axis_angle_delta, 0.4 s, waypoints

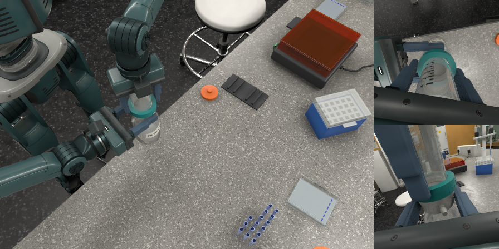R 446 -2 1066, 33 95 -3, 95 -33 -2, 56. L 444 -6 1106, 1 1 -100, 56 83 1, 66. Base. Camera 746 -326 1743, -24 44 -87, 86 51 2

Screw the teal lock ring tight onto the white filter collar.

right position: 0.4 -0.1 0.0; rotation: -0.14 -0.07 -0.99 2.4; gripper: 4.6
left position: 0.2 0.0 0.1; rotation: -0.02 0.00 1.00 25.2; gripper: 5.7
